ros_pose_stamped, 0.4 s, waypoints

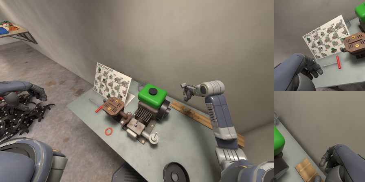R 538 -289 227, 2 8 -100, 98 -18 0, 12, tips 17 28 106, 18 66 108, 6 43 74, -10 40 66, -22 39 59. L 297 435 413, 0 -1 -100, -99 17 0, 35, tips 15 -22 124, 21 -72 126, 4 -72 125, -13 -73 121, -28 -74 110. Base. Head 5 47. Camera 112 7 722, 68 5 -73, 8 -100 0
right_pose: {position: {x: 0.5383, y: -0.2893, z: 0.2270}, orientation: {x: -0.766, y: -0.641, z: -0.031, w: 0.024}}
right_gripper: {position: 0.0116}
right_thumb: {thumb_x: 0.0174, thumb_y: 0.0279, thumb_z: 0.1063}
right_index: {index_x: 0.0177, index_y: 0.0658, index_z: 0.1078}
right_middle: {middle_x: 0.0064, middle_y: 0.0432, middle_z: 0.0739}
right_ring: {ring_x: -0.0100, ring_y: 0.0399, ring_z: 0.0657}
right_little: {little_x: -0.0215, little_y: 0.0393, little_z: 0.0592}
left_pose: {position: {x: 0.2967, y: 0.4350, z: 0.4127}, orientation: {x: 0.644, y: -0.765, z: 0.002, w: 0.003}}
left_gripper: {position: 0.0352}
left_thumb: {thumb_x: 0.0147, thumb_y: -0.0218, thumb_z: 0.1241}
left_index: {index_x: 0.0211, index_y: -0.0722, index_z: 0.1256}
left_middle: {middle_x: 0.0043, middle_y: -0.0719, middle_z: 0.1252}
left_ring: {ring_x: -0.0127, ring_y: -0.0729, ring_z: 0.1214}
left_little: {little_x: -0.0279, little_y: -0.0744, little_z: 0.1097}
base: {forward: 0.0000, left: 0.0000, turn_left: 0.000}
head: {pan: 0.080, tilt: 0.821}

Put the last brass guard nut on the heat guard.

right_pose: {position: {x: 0.5480, y: -0.4008, z: 0.1353}, orientation: {x: -0.845, y: -0.530, z: -0.058, w: 0.038}}
right_gripper: {position: 0.0117}
right_thumb: {thumb_x: 0.0173, thumb_y: 0.0277, thumb_z: 0.1063}
right_index: {index_x: 0.0177, index_y: 0.0659, index_z: 0.1077}
right_middle: {middle_x: 0.0063, middle_y: 0.0432, middle_z: 0.0733}
right_little: {little_x: -0.0213, little_y: 0.0394, little_z: 0.0593}
left_pose: {position: {x: 0.2968, y: 0.4350, z: 0.4127}, orientation: {x: 0.644, y: -0.765, z: 0.002, w: 0.002}}
left_thumb: {thumb_x: 0.0150, thumb_y: -0.0214, thumb_z: 0.1249}
left_index: {index_x: 0.0210, index_y: -0.0721, index_z: 0.1257}
left_middle: {middle_x: 0.0043, middle_y: -0.0715, middle_z: 0.1254}
left_little: {little_x: -0.0285, little_y: -0.0737, little_z: 0.1095}
